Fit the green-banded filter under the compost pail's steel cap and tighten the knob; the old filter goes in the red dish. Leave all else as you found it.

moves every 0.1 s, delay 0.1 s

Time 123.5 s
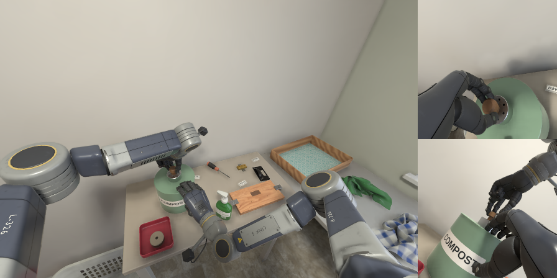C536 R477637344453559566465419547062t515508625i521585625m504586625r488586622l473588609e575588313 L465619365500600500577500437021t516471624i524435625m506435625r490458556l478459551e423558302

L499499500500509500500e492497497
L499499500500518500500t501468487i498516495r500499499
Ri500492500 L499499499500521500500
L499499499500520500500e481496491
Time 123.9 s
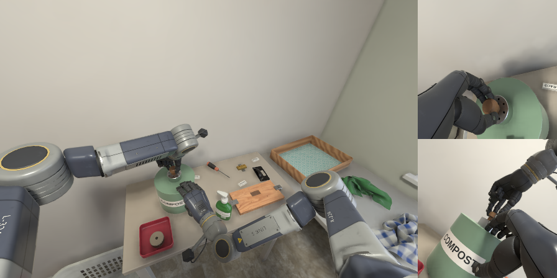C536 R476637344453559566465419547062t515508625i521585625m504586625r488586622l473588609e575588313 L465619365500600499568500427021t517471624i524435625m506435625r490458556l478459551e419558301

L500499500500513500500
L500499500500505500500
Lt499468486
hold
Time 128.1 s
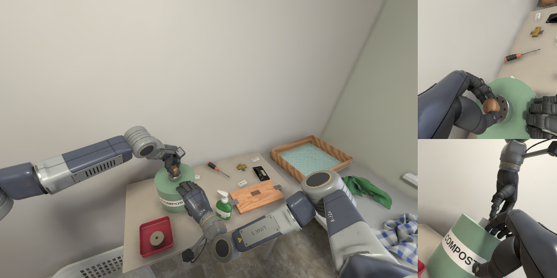C536 R476637344452559565465419547062t515508625i521585625m504585625r488586622l473588609e575588313 L465619365500600500472500404021t518471624i524435626m505436625r490457556l478459551e398561288

L501499500500509500500
hold
hold
Ri500491499 L501499500500506500500
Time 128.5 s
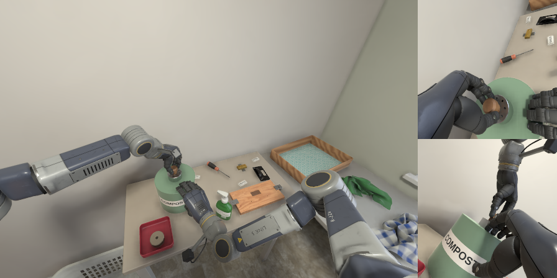C536 R476637344452559565465419547062t515508625i521585625m504585625r488586622l473588609e575588313 L465619365500600500464500407021t519471624i524435626m505436625r490457556l478459551e398561288

L501499499500510500500
L501499499500508500500
hold
hold
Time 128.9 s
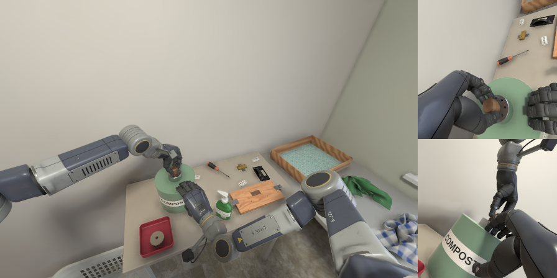C536 R476637344452559566465419547062t515508625i521585625m504585625r488586622l473588609e575588313 L465619365500600500457500410021t519471624i524434626m505436625r490457556l478459551e397563287

Rm500483498
hold
Ri500492500
L502499499
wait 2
L502499499500507500500
L502499499500512500500
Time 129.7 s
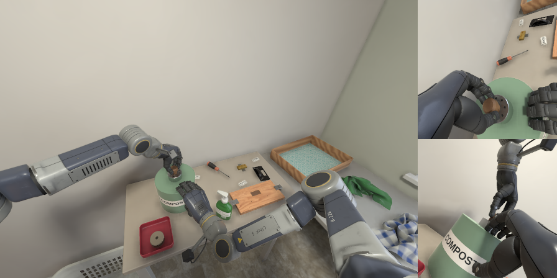C536 R476637344452559566465419547062t515508625i521585625m504585625r488586622l473588609e575588313 L466619365500600500456500410021t519471624i524434626m505436625r490457556l478459551e397563287

L501499499500509500500
hold
hold
Ri499492501
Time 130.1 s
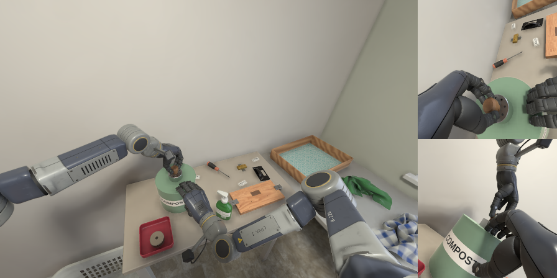C536 R476637344452559566465419547062t515508625i521585625m504585625r488586622l473588609e575588313 L466619365500600500449500414021t519470624i524433626m505435625r490457556l478459551e397565287

L500499498
Rm500483498 L500499498500506500500
L499499498499511500500
L499499498499510500500
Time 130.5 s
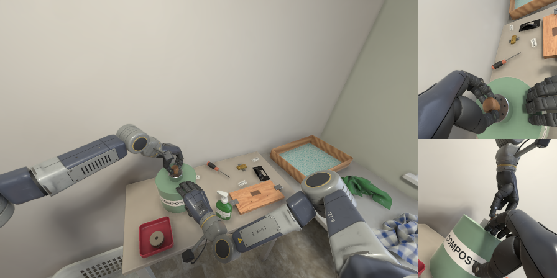C536 R476637343452559566465419547062t515508625i521585626m504585625r488586622l473588609e575588313 L466618365500600500445500416021t519469624i524433626m505435625r490457556l478459551e397565287

Ri499491500 Lt487471486i497520493
Ri499491499m500484498
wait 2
L500499498500497501500e500494500
L502499499500490501500t490472488i498519494m501514494e502488502
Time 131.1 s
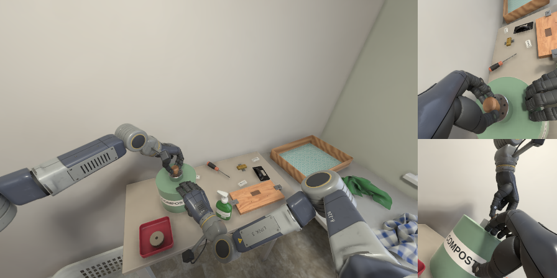C536 R476637343452559566465419547062t515508625i521585626m504585625r488586622l473588609e575588313 L466618365500600500441500419021t519469624i524432626m505435625r490457556l478459551e397567287

Ri500492499 L503499500500486500500t494486496i499509498m501507498
L503499500499484500500t501500500i500499500m500501500
L503499500499489500500t502501500i499497500m500499500
L502499500500496500500t503501499i499496500m500498499
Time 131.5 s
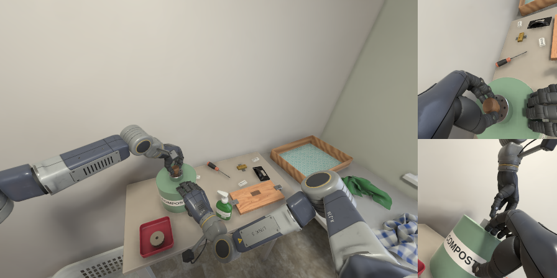C536 R477637344453559566465419547062t515508625i521585625m504585625r488586622l473588609e575588313 L467619365500600500461500408024t517472625i525432626m505433626r490457556l478459551e399562288

L501500500500490500500t502502499i500495500m500496499
L501501500500476501500t500505500m500495500r500502502l500501501e510486507
Rm500484497 L501501499500464501500t498505500i500499500m501496500r500501504l500501503
L500500500500455500500t497503500m501499500r500503505l501503504e526487517
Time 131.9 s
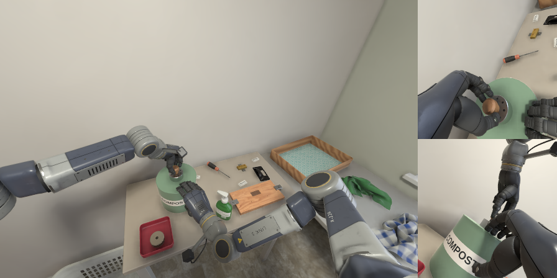C536 R477637344453559566465419547062t515508625i521585625m504585625r488586622l473588609e575588313 L467619365500600500478500402031t519475624i524427626m505430625r490458556l478459551e401559290

Ri500493500 L500500501500451500500t497501500r500501506l501501505
Rm500485498 L500499501500450501500e542497523
L500500500500449501500i500501499r500500504l500500502
L500500500500449500500l500500502e548504519
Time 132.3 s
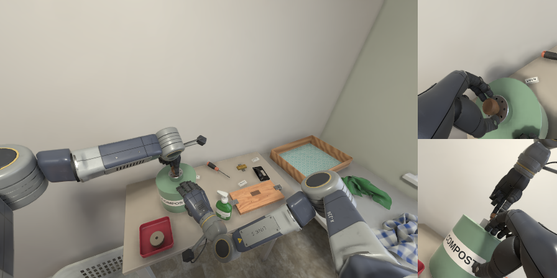C536 R476637344453559566465419547061t515508625i521585625m504585625r488586622l473588609e575588313 L467619365500600500546500411035t516478624i524428626m506428625r490460563l479461557e414556298

Ri500493501 L500501499499449500500i500501500r500500502
L500500499499449501500l500500502
L500501499500454501500e549511509
L500501499500461501500
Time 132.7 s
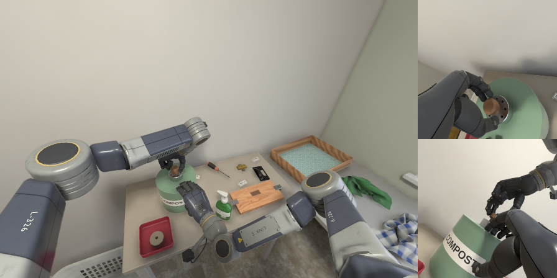C536 R476637344453559566465419547062t515508625i521585626m504586625r488586622l473588609e575588313 L467618365500600500597500477034t515478624i524429625m506428625r490460566l478461559e440560306

L499500499500473500500
hold
L499500499500498500500
R500510500i499492500 L499500499
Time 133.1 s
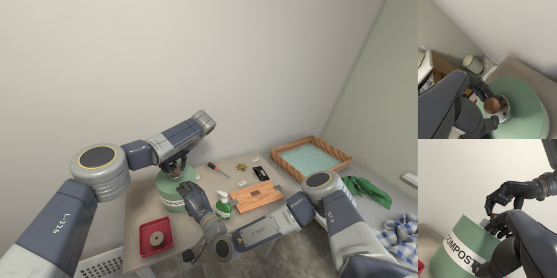C536 R476637344452559566465419547062t515508625i521586626m504586625r488586622l473588609e575588313 L467619365500600500600500509034t515478624i524429626m506428625r490460566l478461559e447562306

hold
Ri500492499
Rm500484497
hold
L498501501
hold
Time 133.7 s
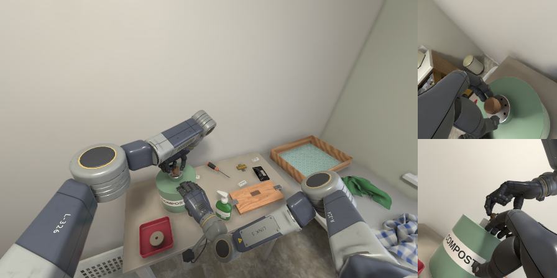C536 R476637344452558566465419547062t515508625i521585625m504586625r488586622l473588609e575588313 L467619365500600500600500509034t515478624i524429626m506428625r490460566l478461559e447562306

hold
Ri500492500 L499500500
hold
Lt500498500i500504500m500503500
L499500501500497500500t500489500i500512500m500511500
L499500501500494500500m500511500
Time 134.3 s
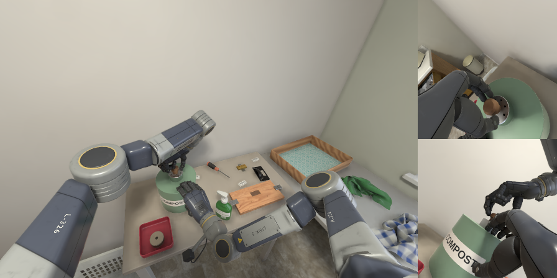C536 R477637344453558566466419547062t515508625i521585625m504586625r488586622l473588609e575588313 L466619365500600500600500510031t516477624i524431626m506430625r490460566l478461559e448562306

Rm500483498 L500500500500495500500t500499500i500506499m500505500
Ri500492501 Lt501489497i498506498m500504498l501500499
L500501500500511500500t503474491i497512495m500510494r500500497l501500498
L500500500500524500500t505462484i497518493m499516492l501500497
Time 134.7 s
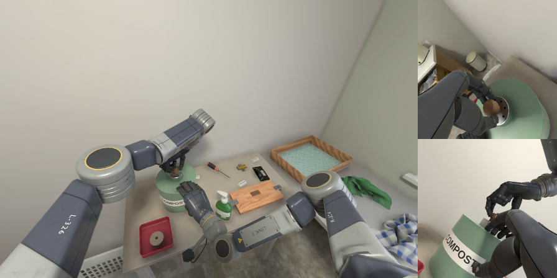C536 R477637344453558566466419547062t515508625i521585625m504586625r488586622l473588609e575588313 L466619366499600500599501515024t515475625i524436626m506435626r490460566l479461559e450563306

L499500500500530499500t504465485i497520492r500500497e466491498
L499500500500529499500t501465485i497521492m500516493r500500497l501500497
L499499500500519500500t499466486
Ri500491500 Lt495466485i497521492r500500497l500500498
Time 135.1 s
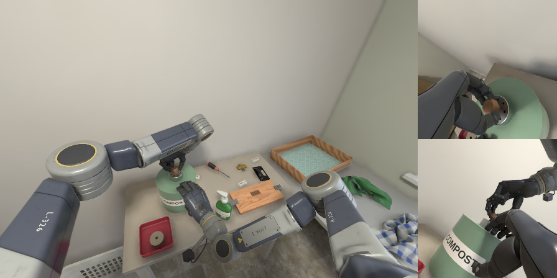C536 R477637344452558566466419547063t515508625i521586626m504586625r488586622l473588609e575588313 L466619366500600499597500476020t522472624i524436626m504437624r490460562l479461556e437560306

Ri500491499m501483497 L500500501500502500500t493466485r500500497l500500498
hold
Rm501482497 Lt492466485m500513494r499499498l500499498
L500499501500505500500
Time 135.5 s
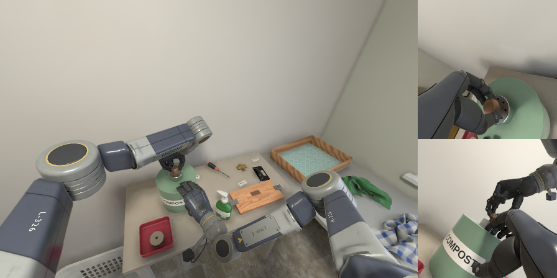C536 R477637344453558566466419547062t515508625i521585625m504586625r488586622l473588609e575588313 L466619366500600499595500470020t523472624i525436626m505438624r491460558l479461553e435559305

L500499501500510500500
L499500501501508500500t490466485r500499499l500499499
hold
L500499501500501500500
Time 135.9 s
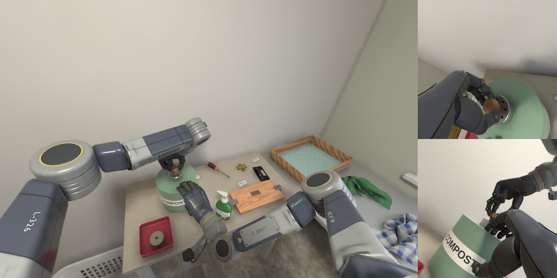C536 R477637344453558566466419547062t515508625i521585625m504586625r488586622l473588609e575588313 L466619366499600500592500461019t523471624i525436626m504438624r490459557l479460552e433559305

Lt489466485r500499499l500499499
L500500501500500500500
L499500501500494500500t488466485r500499499e507499501
L499499500500487500500t492472489i497516494m501511495
